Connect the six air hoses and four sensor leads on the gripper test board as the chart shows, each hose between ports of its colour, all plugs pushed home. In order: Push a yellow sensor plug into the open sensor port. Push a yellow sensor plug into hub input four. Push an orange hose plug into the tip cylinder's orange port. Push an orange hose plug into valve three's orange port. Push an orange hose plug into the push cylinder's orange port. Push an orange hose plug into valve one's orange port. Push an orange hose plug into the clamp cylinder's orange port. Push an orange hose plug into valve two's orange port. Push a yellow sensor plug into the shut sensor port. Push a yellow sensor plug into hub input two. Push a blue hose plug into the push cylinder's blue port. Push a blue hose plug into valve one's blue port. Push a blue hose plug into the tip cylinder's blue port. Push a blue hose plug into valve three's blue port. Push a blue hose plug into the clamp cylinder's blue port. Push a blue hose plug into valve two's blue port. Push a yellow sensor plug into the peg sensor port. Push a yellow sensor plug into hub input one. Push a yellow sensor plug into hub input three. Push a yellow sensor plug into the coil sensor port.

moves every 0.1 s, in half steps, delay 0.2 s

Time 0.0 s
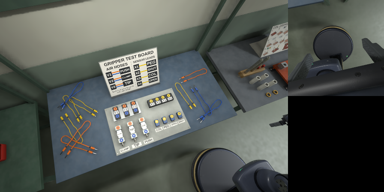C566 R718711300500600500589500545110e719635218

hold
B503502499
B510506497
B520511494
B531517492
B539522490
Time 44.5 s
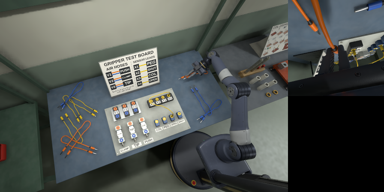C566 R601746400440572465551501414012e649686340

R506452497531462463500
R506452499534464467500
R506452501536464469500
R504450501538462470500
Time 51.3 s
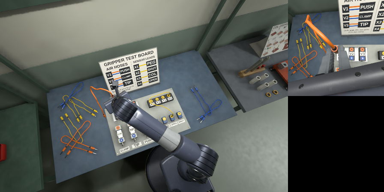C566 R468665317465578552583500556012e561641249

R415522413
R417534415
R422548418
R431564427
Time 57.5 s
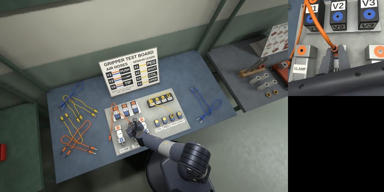C566 R486753306463576553582500557012e555644250

hold
hold
hold
hold
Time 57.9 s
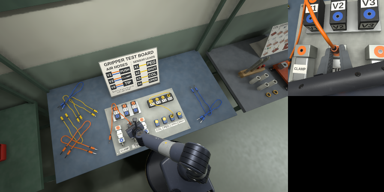C566 R486753306463577553582500557021e555644250

hold
R510482488
R519464477
R525446464500502498500
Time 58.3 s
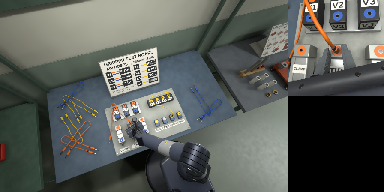C566 R486753306464577553582500557025e555644250

R524438456497504496500
R513450448487510492500
R496470444476518485500
R481482436465524481500
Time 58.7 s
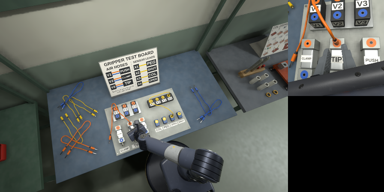C566 R490743299465578552583500556025e566639243

R472490433457530480500
R460494445453532480500
R448498461451530481500
R441502486449532485500
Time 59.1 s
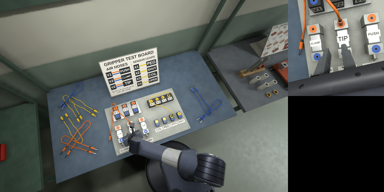C566 R488738285484592536591500540025e564639241

R443508510450532489500
R443510524448532491500
R444510532449532495500
R446512534449532499500
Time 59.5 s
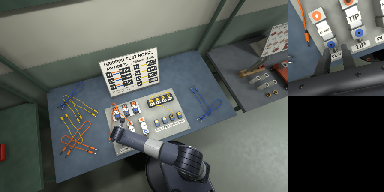C566 R475738281500600502598500518025e547647250

R446514534450532501500
R442522532450532505500
R439532529456528506500
R454546506472518504500
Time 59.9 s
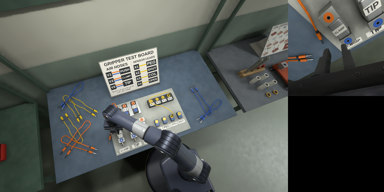C566 R463740288498593464600500494025e533663267

R472554486
R487544478498502502500
R495530480
R501512490
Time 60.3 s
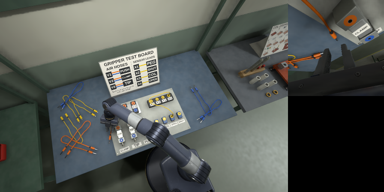C566 R452749290490583445598499480025e525678276

hold
hold
hold
R505484509
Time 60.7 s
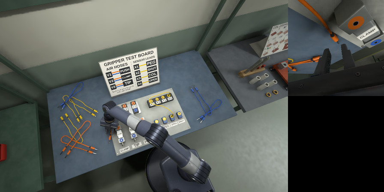C566 R451754287489583445598500480025e524679276

R507466521500500500493
R509448533
R507444537506500499500
R499464538524498497500
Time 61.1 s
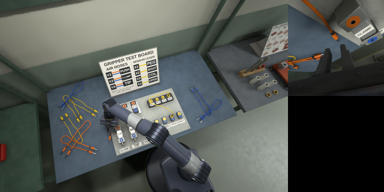C566 R452749291489583445598500480018e525678276

R489496536539496492500
R486524526549496489500
R489542520551496491500
R494548515551496493500
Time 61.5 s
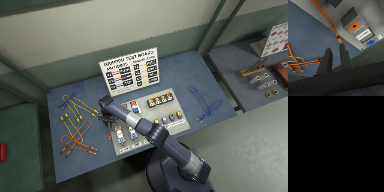C566 R451744299493593463598500482018e525678276

R498552512548496493500
R501554506530498496500
R502558502512498498500
R504548499504500499500
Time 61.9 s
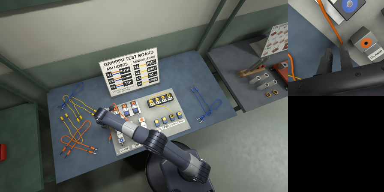C566 R449755302500600497599500484018e522675268

R502530500
R502514498
hold
hold
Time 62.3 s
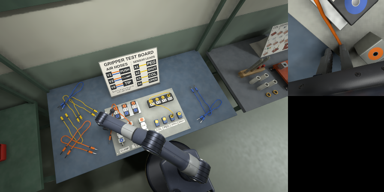C566 R449764303500600500599500484018e520677267

R502498500
R502500500
R502504500
R502508500
R502498500
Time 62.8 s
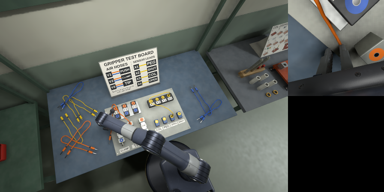C566 R449765303500600500599500484018e520678267

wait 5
R502498498500500500494
R497498490
R491496481
R486496472
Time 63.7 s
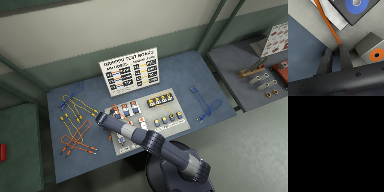C566 R449765303500600500599500484018e520678267

R479496463
R473498455
R471498450
R470498448
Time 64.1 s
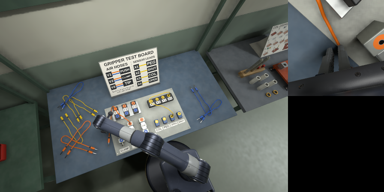C566 R445764297500600500599500484012e518679264

R470498448
R468498448
R471498450
R470500448
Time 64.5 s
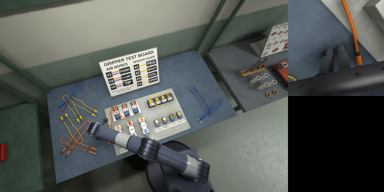C566 R438764286500600500599500484012e514681259

R470500448
R468498448
R471498452
R476498459
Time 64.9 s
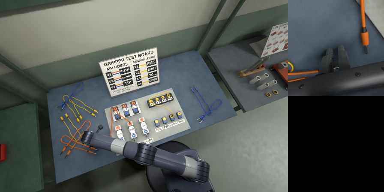C566 R431764274500600500599500484012e510685253

R483498468
R487498478
R492498483500500500513
R497490490500498500500
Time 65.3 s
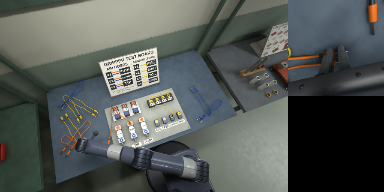C566 R426764265500600500599500484012e507690249

R502476498
R502454502
R502438502
R502432500
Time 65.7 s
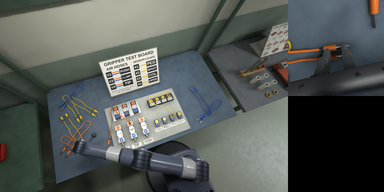C566 R424762263500600500599500485025e506691248

R502436500
R502458500
hold
hold
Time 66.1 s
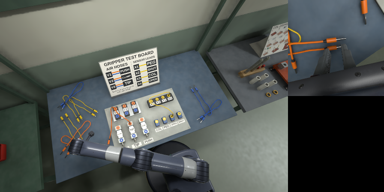C566 R424748263500600500599500485025e507689248

hold
R504478499
R506454501
R511440505
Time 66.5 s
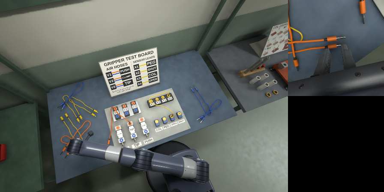C566 R424747263500600500599500485025e507689248

R520444509494500501500
R541472533477500505500
R562504556459502508500
R572520569447502508500
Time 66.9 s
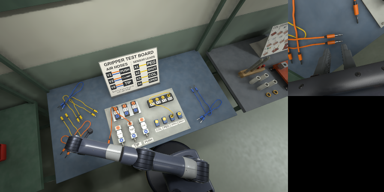C566 R427735265499600496599500485025e509686249

R572528569443502510500
R571538563441502510500
R568546551447502510500
R543556520468502504500
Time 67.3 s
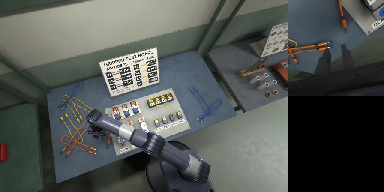C566 R442741280493590458599500484025e520676264

R521558489488502502500
R507546475496500501500
R501528480
R500514488
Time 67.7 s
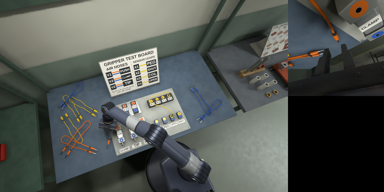C566 R450753282489579440598500482025e523679275

hold
hold
hold
R501508494
R500518486500498500500
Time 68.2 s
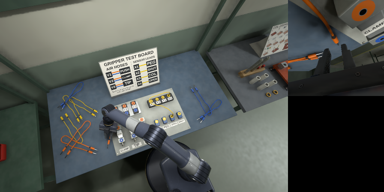C566 R449756280489579440598500483025e523680274

R501528478498496500500
R501534476
R499532480498498500500
R500526486
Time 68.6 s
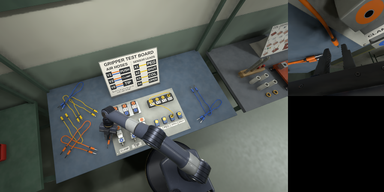C566 R449760278490579439599500484025e521681274

R501522492
R501514496
R502506500
R502502500
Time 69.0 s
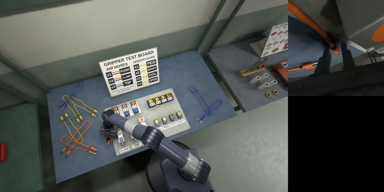C566 R449766275491578438599500485025e519683273

hold
R502502500500502500475
hold
hold
hold
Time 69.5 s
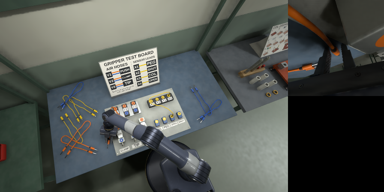C566 R449767275490578438599500485022e519684273

hold
hold
R502480500
R504456499
R510428497500498502500
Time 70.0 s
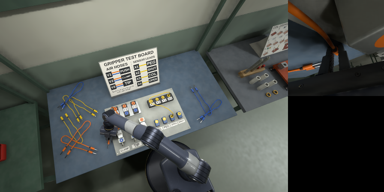C566 R449767275490578438599500484012e519684273

R522412495502496500500
R542400496510484499500
R562396495518470499500
R570408494526458500500
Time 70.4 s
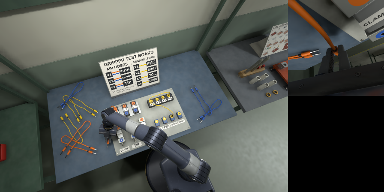C566 R451753274491578439599500485012e523676271

R570422494531450502500
R568430494533446503500
R568430498533446507500
R565430505532446510500
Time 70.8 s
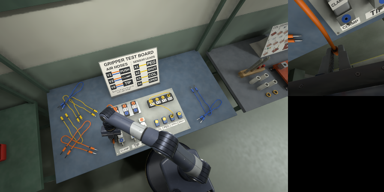C566 R465734273505588453599501514012e533661262

R563432515530446512500
R559436534529446516500
R554444553527448520500
R542458571523448521500
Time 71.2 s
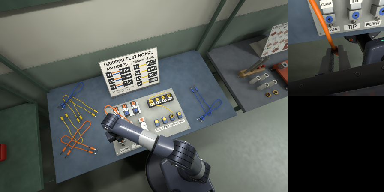C566 R478719275512597480585501552012e547648252

R528472585521448523500
R517486593520448525500
R511492591518450528500
R506496588514452528500
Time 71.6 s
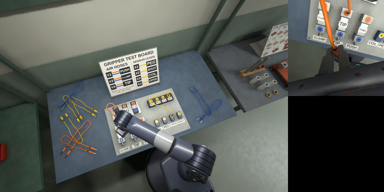C566 R487710289499600500558501581012e560641249

R504496584510454529500
R503498578508456527500
R504496574506458527500
R504496572504458528500
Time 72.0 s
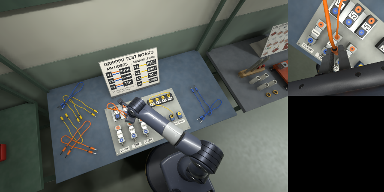C566 R489709308477597505525501597012e565641252

R506496572502458528500
R506502572498456529500
R506510574494454529500
R506530574492450531500
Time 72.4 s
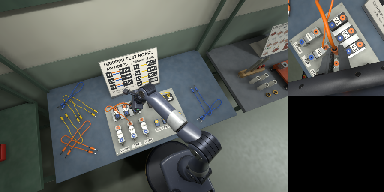C566 R489708325458591497493500600012e566643262

R507548564490450530500
R507578548489458526500
R504598528491468520500
R503594508495482511500
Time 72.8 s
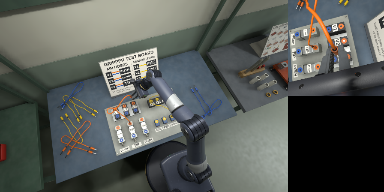C566 R490715340444579473457500590012e562655283

R502578500499494504500
R504556497
R504536497
R502518498
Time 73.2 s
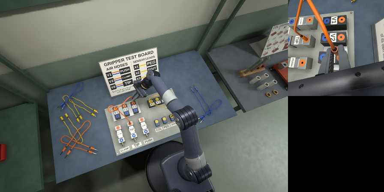C566 R490735344442572461443500582012e559667295

hold
hold
hold
hold
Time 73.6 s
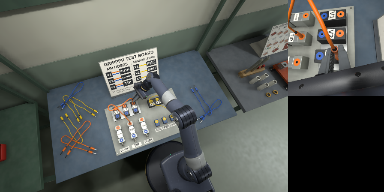C566 R490740344442572461443500582012e558669296

hold
R504502497498500502500
R505506495
R506508497498500502500
R504508497
R502510498
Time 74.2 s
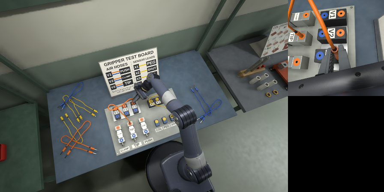C566 R491741344442571460443500582012e559669296

R502508498
R502508498
R502508498
R502506498
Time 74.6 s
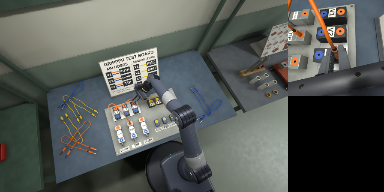C566 R491743344441571460443500582012e558670297

hold
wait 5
R501498496
hold
hold
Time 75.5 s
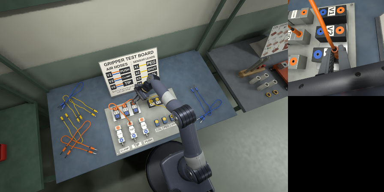C566 R491744344441571460443500583012e558670297

R501504496
R501512496
R501518496
R501520496
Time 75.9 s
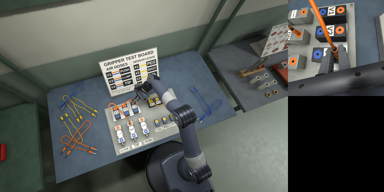C566 R491745344441571461444499583012e558670297

R501520496
R501522496
R501526496
R501530496
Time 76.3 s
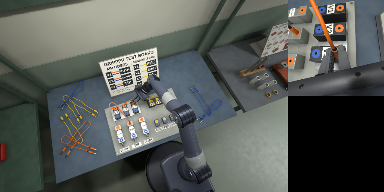C566 R491747344441570460444499583012e558671298

R501522496
hold
hold
R501506496
R501502496499498496512
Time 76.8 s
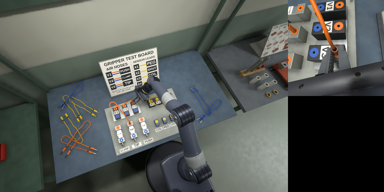C566 R491750344440570460444499583012e558672299

R501500496
hold
hold
hold
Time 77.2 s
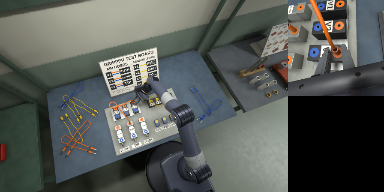C566 R491750343442571459443500582024e557672299

hold
R515482506
R529466516
R544448528
R553436533502504500500
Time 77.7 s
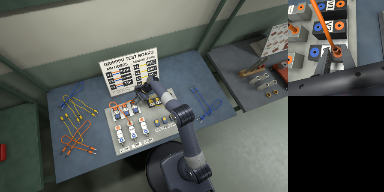C566 R492749344442571460443500582024e558672299

R562424528505516493500
R566418511508528485500
R554428468511540478500
R538450424511546474500
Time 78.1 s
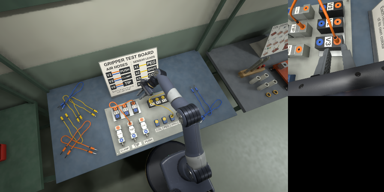C566 R503736351441573464447500585024e565666297

R524464398508550471500
R519474392506550469500
R514480399504544471500
R515480405500542474500
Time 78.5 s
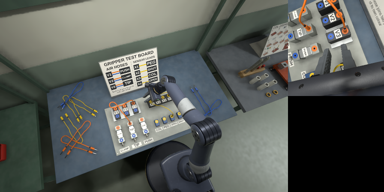C566 R512723337448585489479500598024e573645271

R514482413497540476500
R512482415497536478500
R511482418495536478500
R509482418493536479500
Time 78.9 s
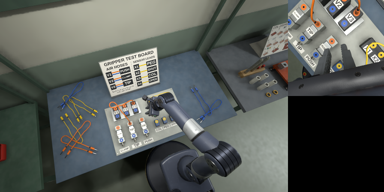C566 R515720316465594505512500599024e579637248

R497482420491536481500
R479482426489536481500
R450486461487538480500
R423492499485540480500
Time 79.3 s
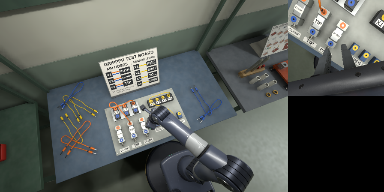C566 R516716298482598509539499592024e584635237

R418498522488532484500
R432500532492520489500
R454500529495510497500
R472500518498504500500
